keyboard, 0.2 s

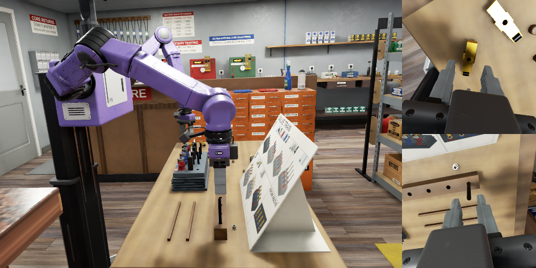R 36 320 700, 0 100 0, -7 0 -100, 26. L -94 395 1533, 0 100 0, 77 0 -64, 42. Base. Camera 474, -1 25 97, 100 5 0

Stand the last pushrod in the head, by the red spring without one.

R> d1 f7 w1
